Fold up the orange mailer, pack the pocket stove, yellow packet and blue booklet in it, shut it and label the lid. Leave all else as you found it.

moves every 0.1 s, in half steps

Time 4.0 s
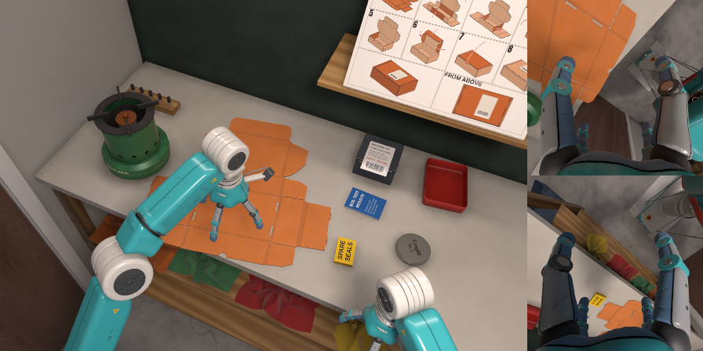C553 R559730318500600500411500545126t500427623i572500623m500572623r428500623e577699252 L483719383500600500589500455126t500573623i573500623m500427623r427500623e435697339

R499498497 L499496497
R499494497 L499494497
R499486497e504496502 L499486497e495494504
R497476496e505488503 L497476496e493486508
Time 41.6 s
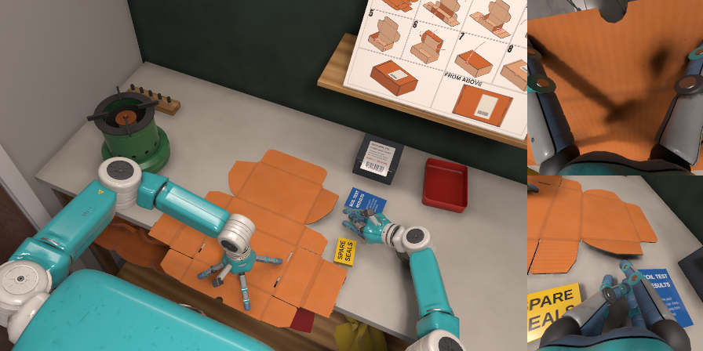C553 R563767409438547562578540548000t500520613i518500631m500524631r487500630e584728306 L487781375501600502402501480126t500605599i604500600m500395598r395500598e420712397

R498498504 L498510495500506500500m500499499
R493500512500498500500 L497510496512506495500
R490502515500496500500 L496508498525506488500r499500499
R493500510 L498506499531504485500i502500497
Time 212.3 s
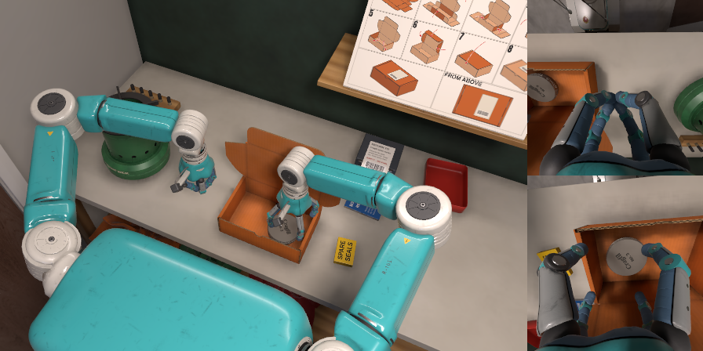C553 R523750398500600501475499597095t500445624i554500624m500554624r446500624e576678353 L461740415500600500406500465005t500509622i506500622m500491622r494500622e389683421

R586492430498532499500t500499499i502500499m500502499r498500499
R586494438498534499500m500502500e568482425
R588498448500534500500t500498500m500503500r497500500e559486425
R588508473500534500500i502500500e548502437
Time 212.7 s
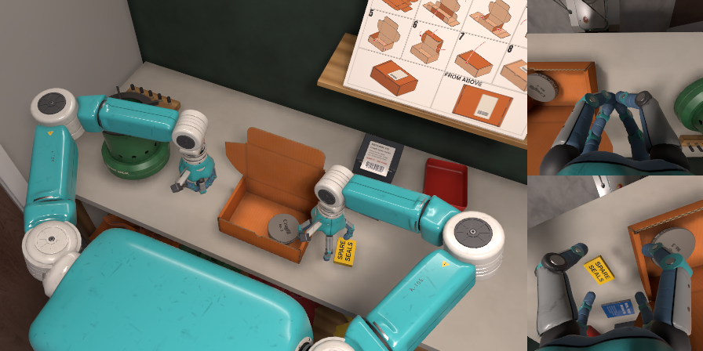C553 R543749385500600501500499600097t500445623i555500623m500555623r445500623e592674336 L461740415500600500406500465005t500509622i506500622m500491622r494500622e389682421

R580524500498534499500e530512462
R564546521498532499500
R544558528500526500500
R523540520500516500500
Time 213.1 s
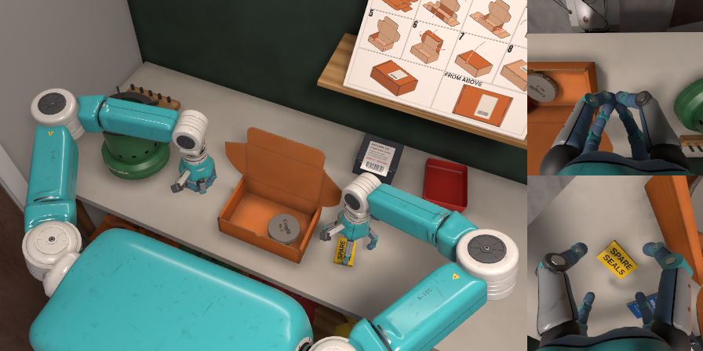C553 R557759387500600500524500597098t500444623i556500623m500555623r444500623e596680332 L461740415500600500406500465005t500509622i506500622m500491622r494500622e389683421

hold
hold
hold
hold
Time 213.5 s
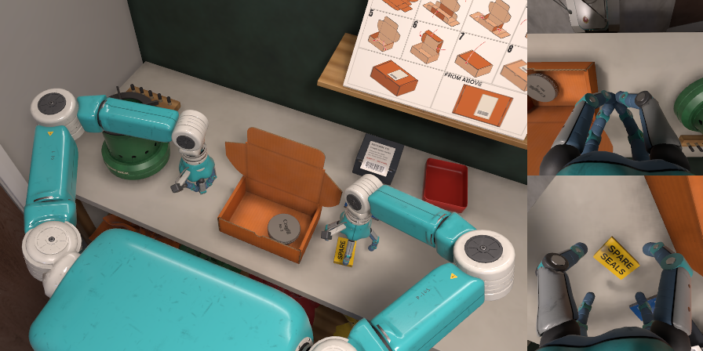C553 R558761388500600500526500597098t500444623i556500623m500555623r444500623e596681333 L461740415500600500406500465005t500509622i506500622m500491622r494500622e389683421

hold
R499522502
R498544504502500501500
R496546503
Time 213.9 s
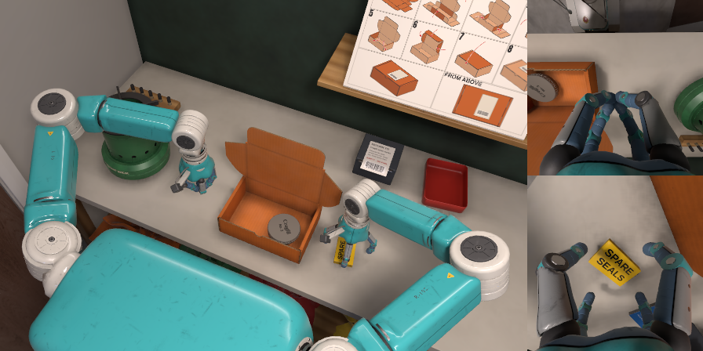C553 R558767389500600500526500597098t500444623i556500623m500555623r444500623e595684334 L461740415500600500406500465005t500509622i506500622m500491622r494500622e389683421

R499534502
R499528497
R499524497
R498514499
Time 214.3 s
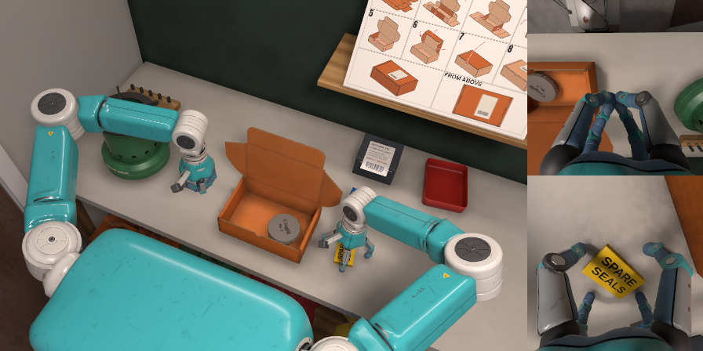C553 R558773389500600500526500597098t500444623i556500623m500555623r444500623e595688335 L461740415500600500406500465005t500509622i506500622m500491622r494500622e389683421

R500504500
hold
R499498497
Rt500505500i495500500m500496500r504500500
Rt500506500m500495500r505500500
Ri495500500
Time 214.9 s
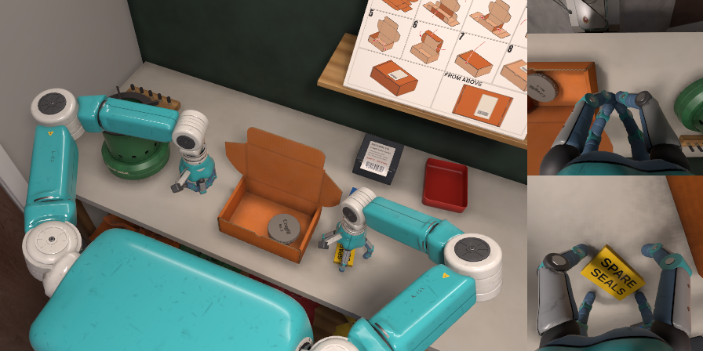C553 R558774389500600501526500597092t500448623i553500623m500554623r447500623e595689336 L461740415500600500406500465005t500509622i506500622m500491622r494500622e389683421

Ri495500500m500495500r505500500
Ri495500500m500495500r505500500
Rt500501500i495500500m500495500r505500500
Rt500502500i495500500m500495500r505500500
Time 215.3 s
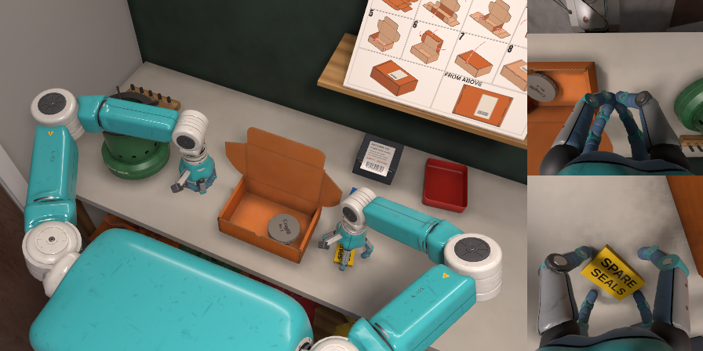C553 R558774389500600500526500597086t500450623i547500623m500550623r452500623e595689336 L461740415500600500406500465005t500509622i506500622m500491622r494500622e389683421

Rt500503500i495500500m500495500r505500500
Rt500503500i495500500m500495500r505500500
Rt500503500i495500500m500495500r505500500
Rt500504500i495500500m500495500r505500500
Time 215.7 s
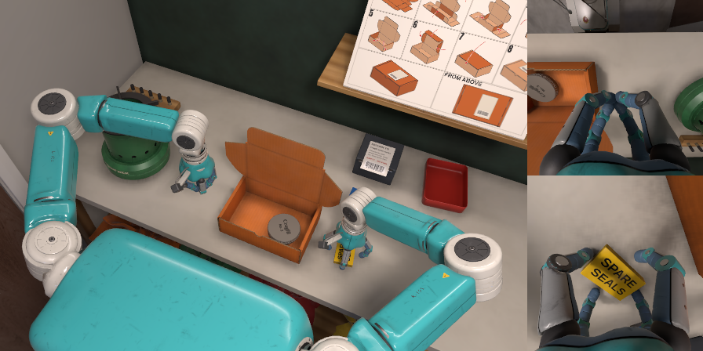C553 R558774389500600500526500597078t500453623i542500623m500545623r458500623e595689336 L461740415500600500406500465005t500509622i506500622m500491622r494500622e389683421

Rt500505500i495500500m500495500r505500500
Rt500505500i495500500m500495500r505500500
Rt500501500i495500500m500495500r505500500
Rt500499500i495500500m500500501r505500500
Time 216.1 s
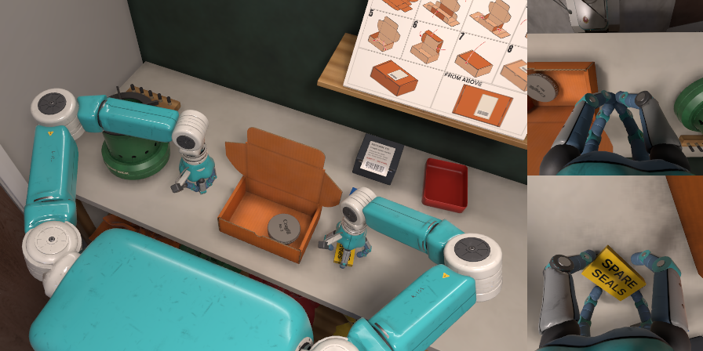C553 R558774389500600500526500597072t500457623i537500623m500543623r463500623e595689336 L461740415500600500406500465005t500509622i506500622m500491622r494500622e389683421

Ri495500500r505500500
Ri495500500r505500500
Ri495500500r505500500
Ri495500500r505500500
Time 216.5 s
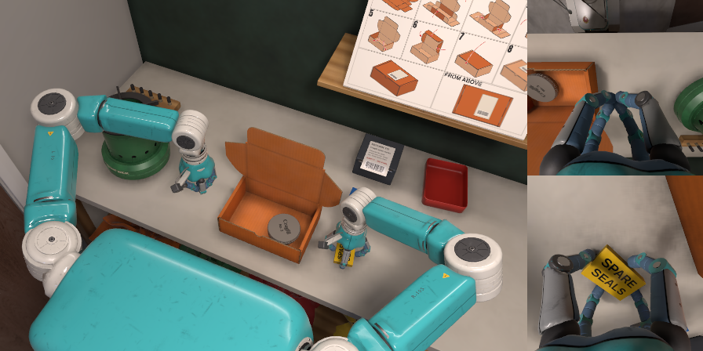C553 R558774389500600501526499597074t500456623i531500623m500543623r468500623e595689335 L461740415500600500406500465005t500509622i506500622m500491622r494500622e389683421

Ri495500500r505500500
Rt500503499i497500499m500496499r504500499
Rt500507499i492500497m500491498r509500497
R500496500t500508499i490500496m500488498r511500496
R500484500
